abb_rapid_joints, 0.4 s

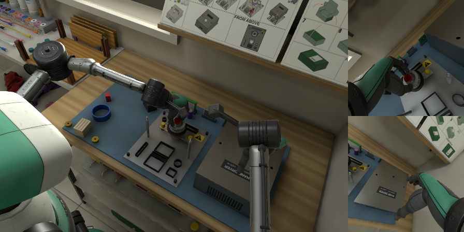R joints 128 54 -91 96 87 -77 33, 581 -208 259, 0 -1 -100, 98 19 0, 96, tips 15 -12 123, 21 106 124, 4 106 125, -13 107 122, -28 104 102. L joints 116 37 -100 102 65 -78 80, 587 96 107, -1 -1 -100, -98 -19 1, 33, tips 15 -23 125, 24 -71 125, 7 -71 125, -10 -40 66, -21 -39 59. Torso joints 187. Base. Camera 179 -357 811, 44 50 -75, 78 -62 4
T_ROB_R: MoveAbsJ [127.6,53.8,-91.3,96.2,87.4,-77.0,33.2], vmax, fine, tool0;
T_ROB_R: g_MoveTo 96.0;
T_ROB_R: Set_thumb [15.0,-12.1,123.1];
T_ROB_R: Set_index [21.1,105.7,124.2];
T_ROB_R: Set_middle [4.0,106.4,125.3];
T_ROB_R: Set_ring [-12.5,106.7,121.6];
T_ROB_R: Set_little [-28.2,104.4,102.2];
T_ROB_L: MoveAbsJ [115.9,36.9,-100.1,101.8,65.2,-77.7,79.9], vmax, fine, tool0;
T_ROB_L: g_MoveTo 33.4;
T_ROB_L: Set_thumb [14.9,-22.6,124.6];
T_ROB_L: Set_index [23.6,-71.1,125.2];
T_ROB_L: Set_middle [6.5,-70.8,125.3];
T_ROB_L: Set_ring [-9.7,-40.2,65.9];
T_ROB_L: Set_little [-21.0,-39.3,59.5];
Set_torso [186.7];
Set_base [0.0,0.0,0.0];

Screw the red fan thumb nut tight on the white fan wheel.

T_ROB_R: MoveAbsJ [127.5,53.9,-91.4,96.3,87.3,-76.9,33.2], vmax, fine, tool0;
T_ROB_R: Set_thumb [14.9,-12.0,123.1];
T_ROB_R: Set_index [21.1,105.6,124.3];
T_ROB_R: Set_ring [-12.6,106.7,121.6];
T_ROB_R: Set_little [-28.2,104.3,102.2];
T_ROB_L: MoveAbsJ [115.4,19.6,-101.3,83.9,71.9,-103.5,117.6], vmax, fine, tool0;
T_ROB_L: g_MoveTo 33.3;
T_ROB_L: Set_thumb [15.1,-21.8,124.6];
T_ROB_L: Set_index [23.9,-71.8,125.1];
T_ROB_L: Set_middle [6.6,-70.8,125.2];
T_ROB_L: Set_ring [-9.8,-40.7,65.3];
T_ROB_L: Set_little [-21.5,-39.3,59.0];
